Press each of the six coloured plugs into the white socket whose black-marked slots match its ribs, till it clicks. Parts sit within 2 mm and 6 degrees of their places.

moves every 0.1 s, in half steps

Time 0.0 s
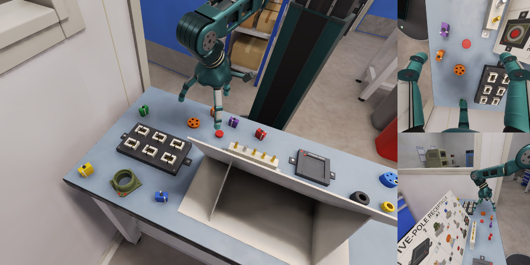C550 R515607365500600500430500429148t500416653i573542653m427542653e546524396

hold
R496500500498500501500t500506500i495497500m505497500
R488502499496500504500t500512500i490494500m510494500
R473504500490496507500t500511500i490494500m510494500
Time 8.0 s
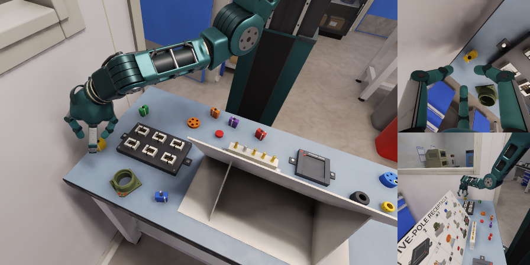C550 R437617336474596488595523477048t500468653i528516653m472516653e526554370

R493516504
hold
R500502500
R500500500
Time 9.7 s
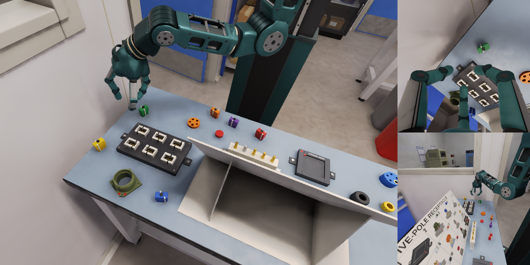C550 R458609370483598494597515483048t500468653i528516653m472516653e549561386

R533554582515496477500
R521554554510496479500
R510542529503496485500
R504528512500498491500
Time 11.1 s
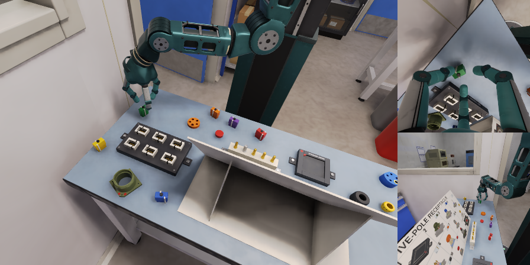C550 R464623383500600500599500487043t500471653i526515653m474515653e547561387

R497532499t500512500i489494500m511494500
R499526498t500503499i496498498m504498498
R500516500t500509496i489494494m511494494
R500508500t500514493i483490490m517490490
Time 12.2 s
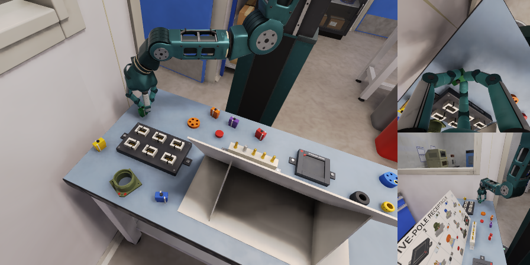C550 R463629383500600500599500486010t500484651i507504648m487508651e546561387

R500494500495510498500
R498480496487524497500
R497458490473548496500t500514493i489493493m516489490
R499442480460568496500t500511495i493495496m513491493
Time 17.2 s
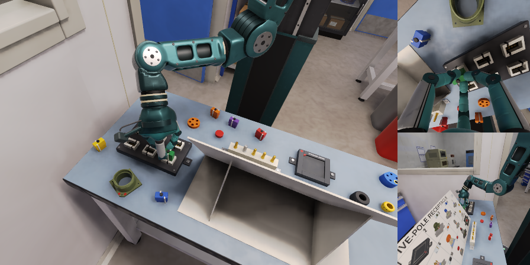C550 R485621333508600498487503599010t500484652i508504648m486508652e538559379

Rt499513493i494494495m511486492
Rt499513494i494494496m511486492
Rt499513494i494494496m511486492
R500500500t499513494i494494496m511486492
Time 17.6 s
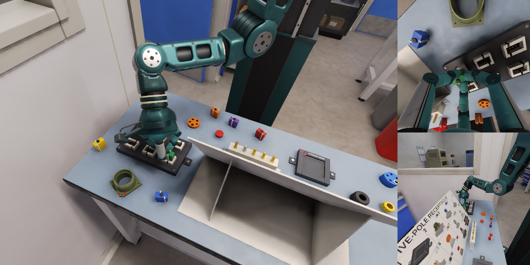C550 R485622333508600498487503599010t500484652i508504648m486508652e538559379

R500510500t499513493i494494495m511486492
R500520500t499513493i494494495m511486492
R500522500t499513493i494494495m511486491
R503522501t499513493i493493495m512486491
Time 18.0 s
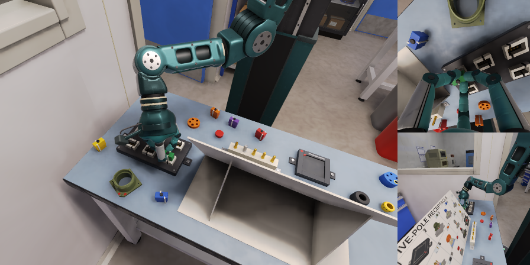C550 R484624332507600498487503599010t500485651i507504648m487508651e537559379

R503524501t499515492i491492493m514485490
R503524501i487493492m520489488
R503524501t500516492i487492492m521488487
R503520501
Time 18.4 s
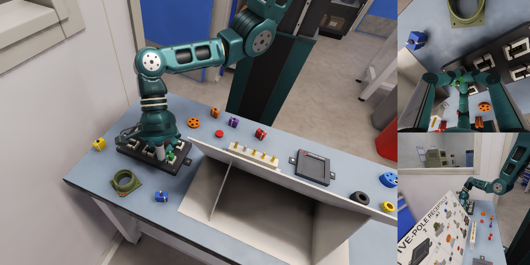C550 R484624333507600497487504599008t500485651i506504647m487508650e537559379

R504510500
R504500500
R503494501
R503490501
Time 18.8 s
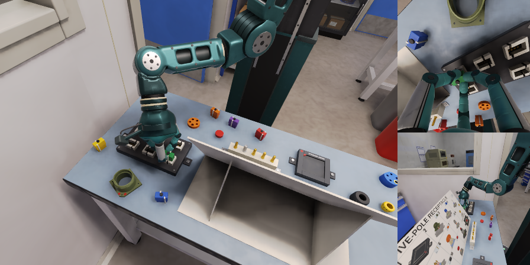C550 R485624333508600498487503599009t500485651i506504647m487508651e538559379

R503490501t500514493i490494494m518490490
Rt500516492i488493492m520489488
Rt500517491i487492491m521488486
Rm521488486
Rt500513493i490494493m516491490
R502494499t500504498i497498498m506497497
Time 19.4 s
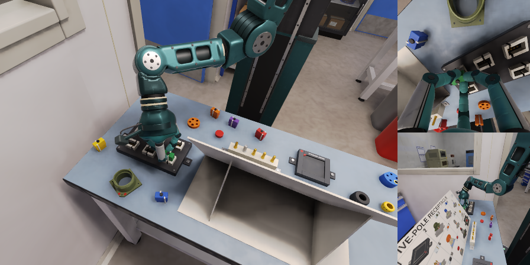C550 R485624333508600498487503599009t500484652i506504648m487508652e538559379

R504494500t500499500i501500500m499500500
R512482501t500499500i501501500
R521464503498496501500t500498500i501501500m499501500
R532446515496494504500i501501500m498501500
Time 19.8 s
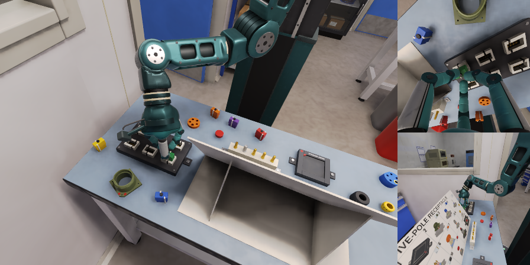C550 R487619333507600497485504599013t500482652i508505648m485508652e540559380

R540438534495494507500t500494500i506504501m495503500
R553444561496496509500t500489500i514508503m490506500
R567456578497498508500t500488500i516509503m489507500
R579472590498500505500i513508503m491505501
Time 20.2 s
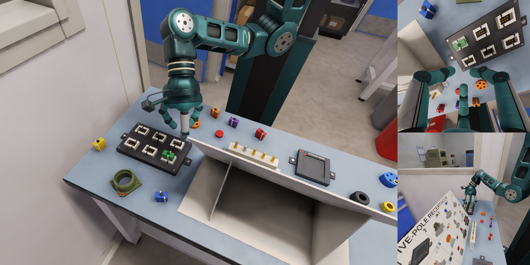C550 R499608345500600494483506598039t500470652i522513651m476514652e554562387

R587486593501502502500t500496500
R594498589503506496500i504502501
R601506584504510494500
R605516575504512491500
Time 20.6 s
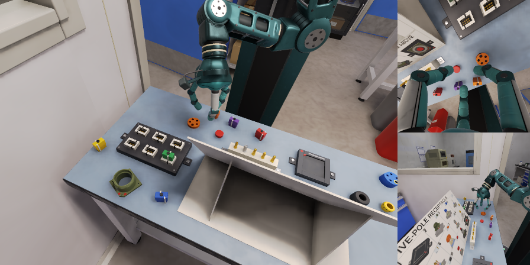C550 R516607361501600494487506599046t500468652i527516652m473516653e577560391

R607526565504512491500
R596538548506510495500
R579546532507506501500
R552548518507500505500
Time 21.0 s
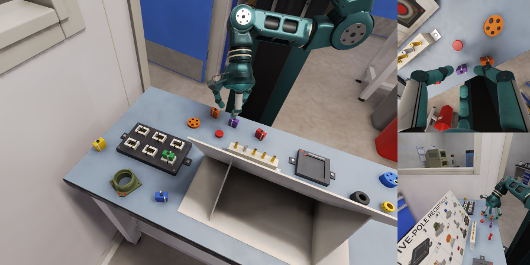C550 R537616372504600497493503600047t500468652i527516652m473516653e597552384

R529542512508498507500
R510528506
R504516504502498504500
R503508501
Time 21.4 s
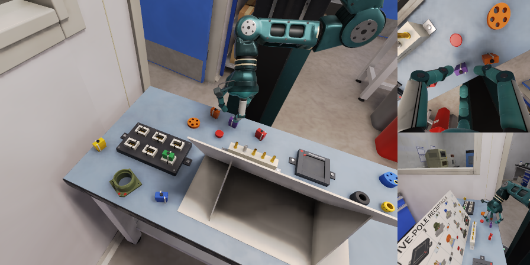C550 R539621373500600500492500600047t500468652i527516652m473516653e601550383

R502504499
hold
hold
R499510498t500502500i498499500m503498500
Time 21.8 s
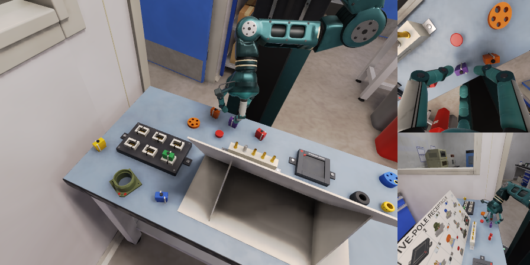C550 R539621373500600500492500600047t500468652i527516652m473516653e602550383

R499522498500502500500t500508500i493496500m508496500
R499530498t500511500i490494500m511494500
R499530498t500511500i490494500m511494500
R501524497t500512500i490494500m510494500
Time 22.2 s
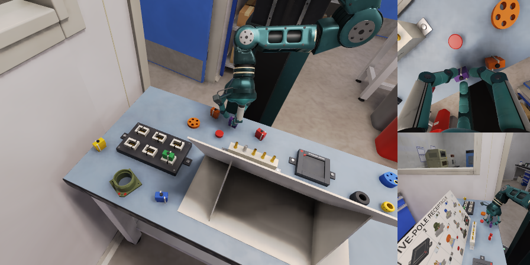C550 R539627373500600500493500600023t500480652i517510653m483510653e601550384

R501516497t500505500i495497500m505497499
R500508500i495497500m502499499
Rt500505496i492495495m510494494
R500502500t500513493i484491490m518490489
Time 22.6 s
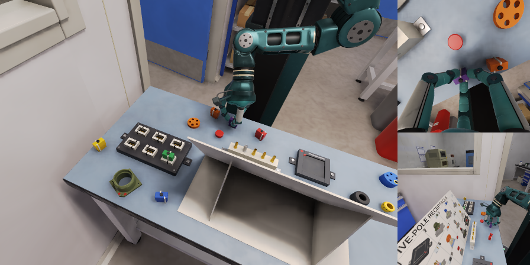C550 R539629373500600500493500600016t500483652i513508652m486508652e600551384

Rt500518490i479488485m524486484
R500502500m522487485
R500502500i481489487m522487486
R500502500m521487486
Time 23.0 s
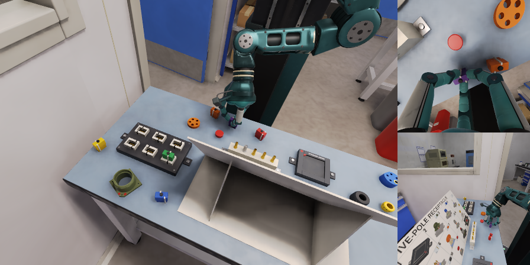C550 R539629372500600500493500600014t500484651i512507651m487507652e600551384

hold
hold
R495486498498502496500
R485464497497502495500
R458436492496500496500
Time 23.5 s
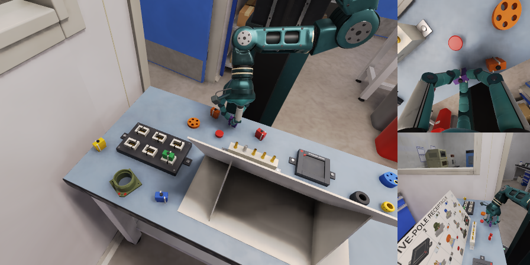C550 R538627372502600499493501600014t500484651i512507651m487507652e599551384

R434418484494496496500m521487486
R406418474495490503500m521486486
R388430460496484511500m521486486
R380450449499482516500m520486486
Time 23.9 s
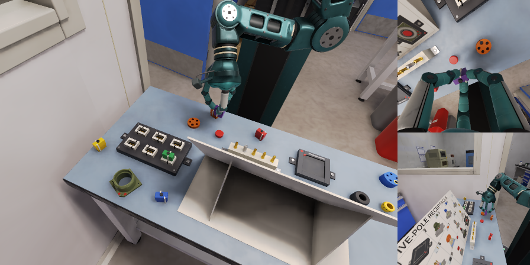C550 R520610367500600496487504599014t500484651i512507651m487507652e584558389

R378466441498484514500m520486486
R377480434498486510500m520486486
R376490428498490505500m520486486
R381504424500492500500m520486486
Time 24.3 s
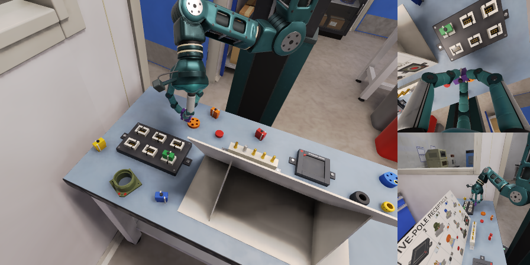C550 R495605354493600495477503597014t500484651i512507651m487507652e558562388

R388518425501494497500i482488488m520486487
R407536435503498492500i482488488m520486487
R430550450504500489500i482488488m520486487
R457550468504502491500i482488487m520485486
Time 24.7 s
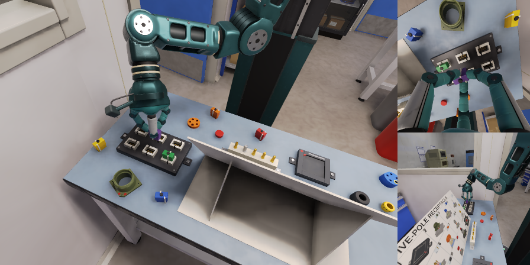C550 R475612340499600498475502597014t500484651i512507651m487507652e534558380

R477542485503502496500i482488487m520485486
R491530496502502499500i482488488m520485487
R497518499i482488488m520485487
R497508499i482488488m520485487
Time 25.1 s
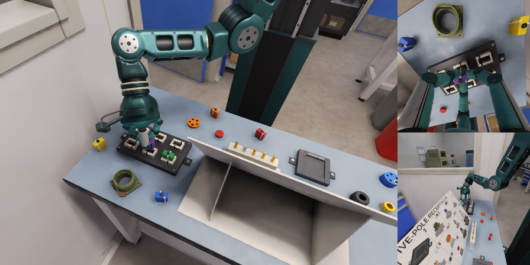C550 R472618338501600500476501597014t500484651i512507651m487507652e529556378

R500504500i482488488m520485486
R500502500i482488488m519485486
Ri482488488m519485486
Ri482488488m519484486
Ri482488488m519484486
Ri482488488m519484486
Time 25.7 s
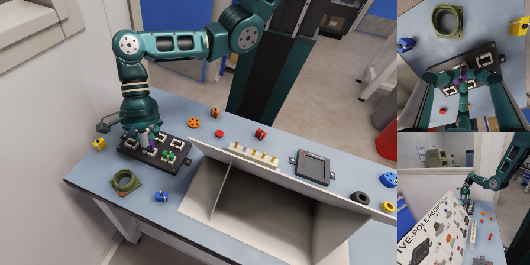C550 R472619338501600499476501597014t500483651i512507651m487507652e529556378

Ri482488488m519484486
R500502500i482488488m519484486
R500504500501500497500i482488488m519484486
R499508498502500495500t499518491i482488488m519484486
R499510498i482488488m519484486
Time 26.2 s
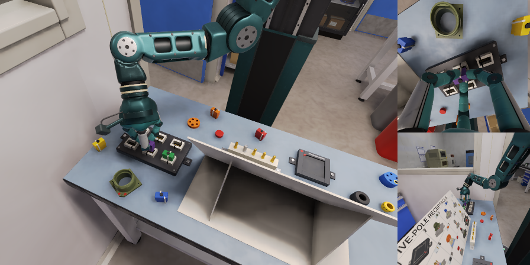C550 R472620338503600500476501597014t500484651i512507651m487507652e528556377

R500512500i482488488m519484486
R500512500i483488488m519483486
R500512500i483488488m519483486
Ri483488488m519483486
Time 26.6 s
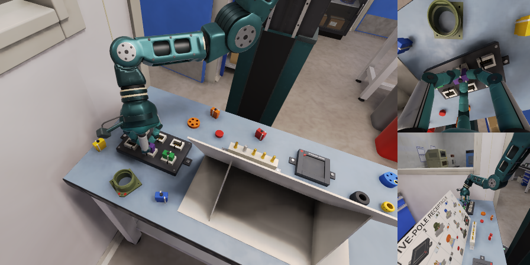C550 R472622338503600500476501597014t500484651i512507651m487507652e527555377

Ri483488488m519483486
R500500500i483488488m519483486
Ri483488488m519483486
R500502500i483488488m519483486
R500510500i483488489m519483486
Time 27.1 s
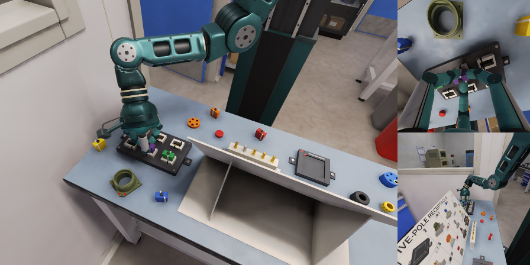C550 R472623338503600500476501597014t500484651i512507651m487507652e527555377

R500520500i483488489m518483486
R500522500i483488489m518483486
R503522501t499517491i483488489m518483487
R503526501i483488489m518483487
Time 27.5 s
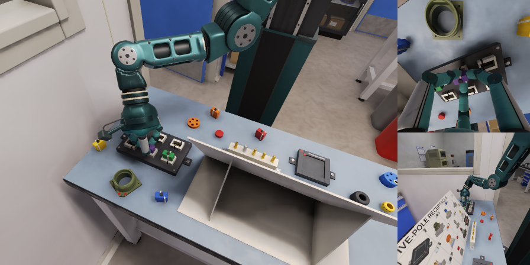C550 R472624338503600499476501597013t500484651i512507651m487507651e526555377

R501526502i480489487
hold
hold
R503514501
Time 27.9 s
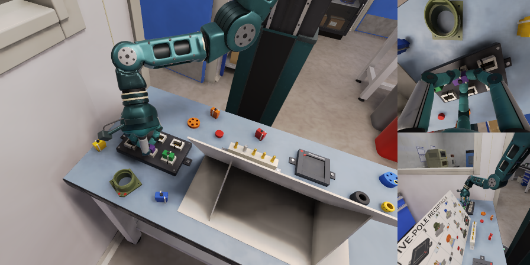C550 R472625338503600499476501597013t500483651i512507650m487507651e526555377

R503504501
R503496501
R502492499m522487486
R502492499
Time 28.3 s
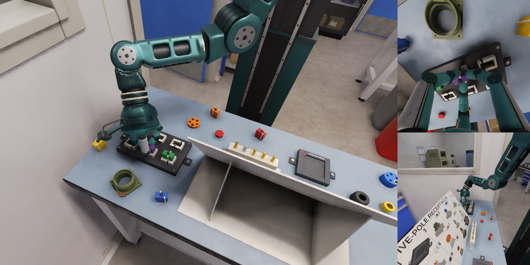C550 R472624338503600500476501597014t500483651i512507651m487507652e527556377

hold
hold
R500494500t500509496i490494494m512493493
R502494499t500501500i499500500m501500500
R507484496499498503500t500499500i501500500m499500500
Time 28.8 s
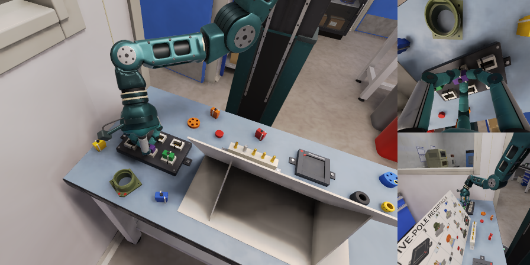C550 R472624338503600500476501597015t500482652i513507651m486508652e527555377

R512470489500496509500t500499500i501501500m499501500
R517450476501496515500t500498499i501500499m499501499
R519440459498494519500t500497500i501501499m498501499
R522448433493492513500t500491500i508505500m491505500
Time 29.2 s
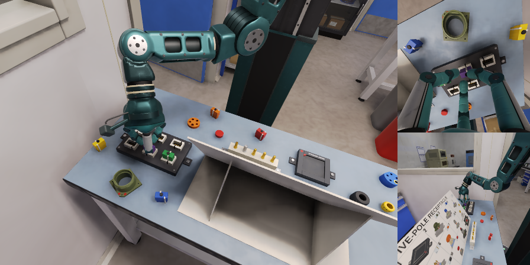C550 R474615333494600500473499596020t500480652i515508651m485509652e533558377

R525466409488492504500t500487501i513507501m488507500
R527486390494488488500t500490500
R531504388502484477500t500495500i507504501
R527522408517484480500
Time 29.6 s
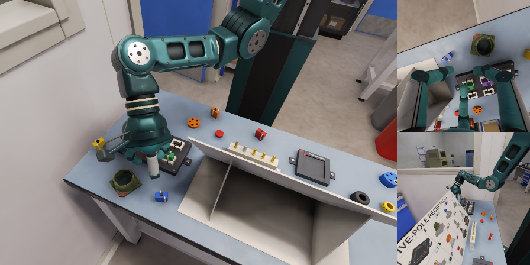C550 R480611312500600496465504594045t500468652i526515652m474515652e529554368

R526538435526486489500
R520538465526490498500
R514532484520492503500
R506522495513496504500
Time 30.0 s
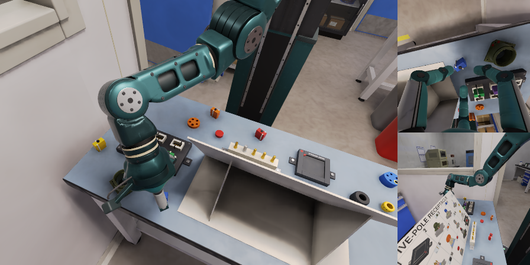C550 R484618304503599514458489590046t500468652i527516652m473516652e523547356

R504512498508498503500
R500506500
hold
hold
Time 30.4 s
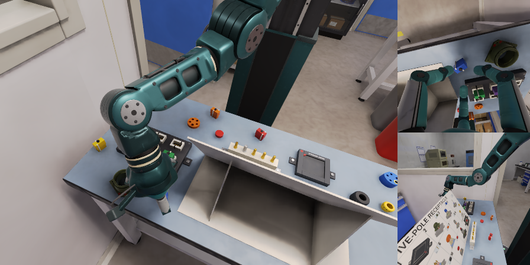C550 R485620303502598517457485589047t500468652i527516652m473516652e522546354

hold
hold
R499512498500498500500t500505500i495497500m504498500
R499526498500496500500t500510500i491495500m509495500
R498536496500496500500t500511500i490494500m509495500
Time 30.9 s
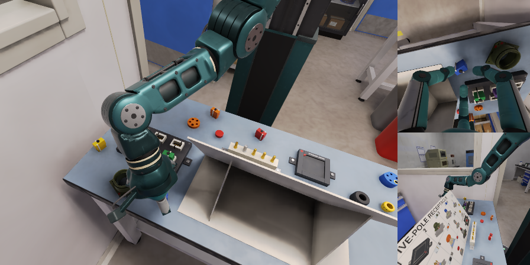C550 R484622303502598517456485588038t500473652i524514652m476514652e521545353

R499538498t500511500i490494500m510494500
R501532497t500508500
R502520499t500504498i493496497m506496497
R500510500t500510495i486492492m514492493
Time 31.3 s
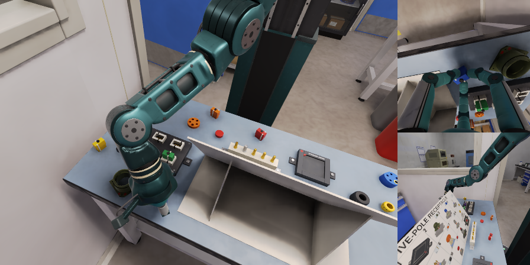C550 R484629303502598517455485588018t500483652i514508652m484509652e519543350

Rt500516492i479488487m521488487
Rt500516492i480488487m522488487
R500504500
hold
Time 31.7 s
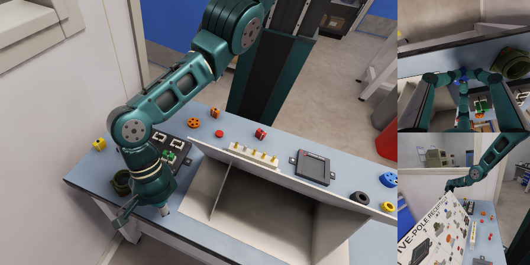C550 R484629303501598517455485588014t500485651i513507651m485509651e519542350

hold
R500506500i481489488
hold
hold
R499496503496496497500
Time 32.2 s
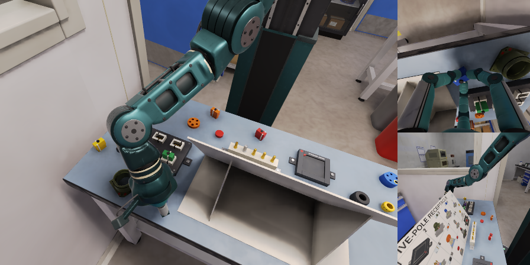C550 R484629303501599517455485588014t500485651i512507651m485509651e518542350

R498486505492492497500
R492466511483482497500
R486448521474474502500
R481438539468466512500
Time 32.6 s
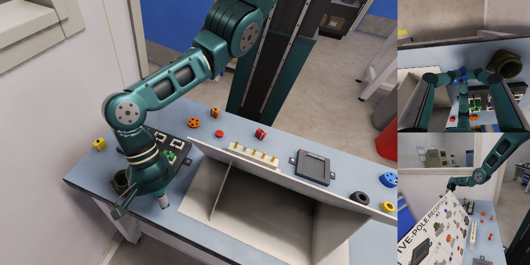C550 R482623304501600506445495583014t500485651i513507651m485508651e521547357

R479438556470462524500
R477442570472456539500
R476448582478452549500
R477458592489446557500
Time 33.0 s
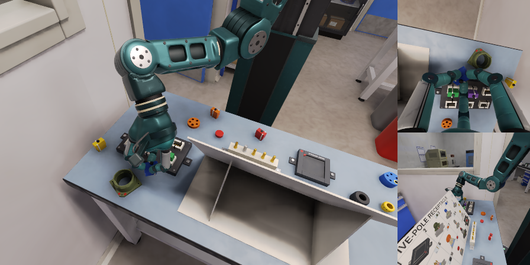C550 R477611317478596483423494564014t500485651i513507651m485508651e533557373

R480466598500442563500
R489480593516436562500
R497492582529432557500
R504502565541428551500
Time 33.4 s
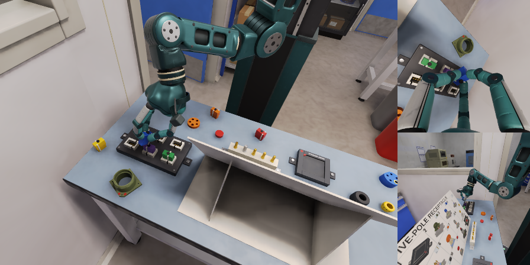C550 R474606336450582472414456525014t500485651i513507651m485508651e547561383

R508508552549424544500
R514512540555422533500
R515516535556420523500
R517518529556418512500
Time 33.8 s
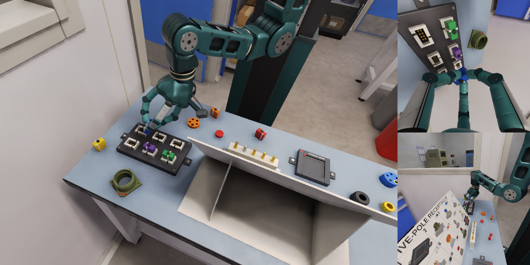C550 R477608345446579471432439460014t500485651i513507651m485508651e553562386

R518522527555416501500
R514526522551416490500
R510530515547418483500i481490488m521487486
R505530506540426477500i481490488m521487486
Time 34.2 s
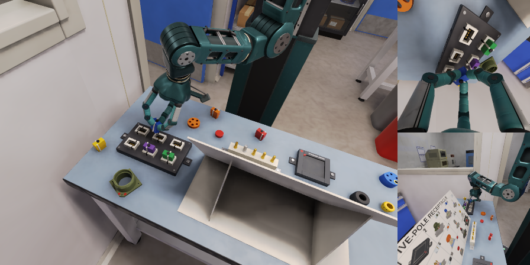C550 R480613350467591474470464412014t500485651i513507651m485508651e550561383

R501528502535436476500i481490489m521487487
R497522499525452478500i481490489m521487487
R499514498517466485500i481490489m521487487
R499508498509480491500i481490488m521487486
